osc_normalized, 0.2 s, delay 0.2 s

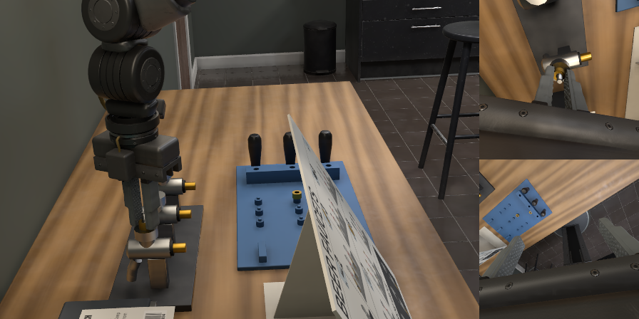R 457 20 511, 0 0 -100, 0 -100 0, 110. L 497 610 125, 0 0 -100, -99 10 0, 16. Camera 67 1291 552, 35 -85 -40, -93 -36 -5

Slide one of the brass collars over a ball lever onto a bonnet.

[0.000, 0.000, 0.000, 0.000, 0.000, 0.000, -1.00, -0.004, -0.003, -0.003, 0.000, 0.000, 0.000, 0.53]
